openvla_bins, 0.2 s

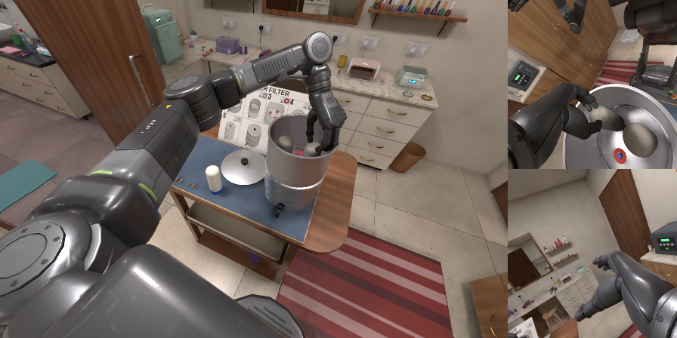R 490 92 64, -15 -52 84, 92 -38 -7, 96, tips 15 -12 123, 21 106 124, 4 106 125, -13 107 122, -28 104 102. L 174 -73 541, -2 66 75, -50 -66 57, 25, tips 16 -27 124, 24 -65 125, 6 -68 125, -10 -42 59, -22 -41 54. Base. Head 30 48. Camera 1472, 2 -66 -75

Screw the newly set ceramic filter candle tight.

128 128 128 128 128 128 255 128 128 128 128 128 128 128 128 128 128 128 128 128 128 128 128 127 128 129 79 72 48 128 127 128 128 128 128 128 129 128 128 128 128 128 128 128 128 128 128 128 128
